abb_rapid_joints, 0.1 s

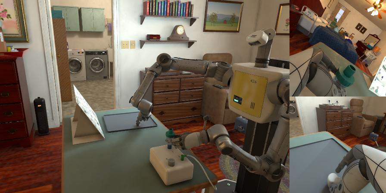R joints 90 53 -125 79 -93 85 16, 583 -459 43, 29 -41 -86, -80 -59 1, 19, tips 14 25 134, 17 75 136, 7 47 80, -11 43 71. L joints 4 -2 -7 122 -162 54 -118, 580 -4 143, 43 -84 -34, -89 -46 1, 20, tips 14 -25 134, 16 -74 135, 7 -48 67, -11 -47 60. Torso joints 655. Base. Camera 1042 799 658, -35 -89 -31, -93 36 2
T_ROB_R: MoveAbsJ [89.7,53.2,-124.7,79.1,-93.1,85.1,15.9], vmax, fine, tool0;
T_ROB_R: g_MoveTo 19.5;
T_ROB_R: Set_thumb [14.4,25.4,134.4];
T_ROB_R: Set_index [16.5,74.6,136.1];
T_ROB_R: Set_middle [7.1,47.5,80.1];
T_ROB_R: Set_ring [-10.8,43.3,71.3];
T_ROB_L: MoveAbsJ [3.9,-1.9,-7.5,122.0,-162.3,54.1,-118.2], vmax, fine, tool0;
T_ROB_L: g_MoveTo 20.2;
T_ROB_L: Set_thumb [14.4,-24.7,133.7];
T_ROB_L: Set_index [16.1,-73.9,135.4];
T_ROB_L: Set_middle [7.4,-48.3,67.3];
T_ROB_L: Set_ring [-10.9,-47.0,60.3];
Set_torso [655.4];
Set_base [0.0,0.0,0.0];

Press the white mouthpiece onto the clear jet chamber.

T_ROB_R: MoveAbsJ [88.5,52.6,-124.6,77.4,-93.5,84.2,15.3], vmax, fine, tool0;
T_ROB_R: g_MoveTo 12.2;
T_ROB_R: Set_thumb [15.4,30.2,134.4];
T_ROB_R: Set_index [16.5,67.3,136.1];
T_ROB_R: Set_middle [6.7,47.2,79.7];
T_ROB_R: Set_ring [-10.8,43.4,71.1];
T_ROB_L: g_MoveTo 5.6;
T_ROB_L: Set_thumb [20.2,-47.9,127.8];
T_ROB_L: Set_index [19.8,-51.7,128.5];
T_ROB_L: Set_middle [7.4,-48.3,67.2];
T_ROB_L: Set_ring [-10.9,-47.1,60.3];
Set_base [0.0,0.1,0.0];
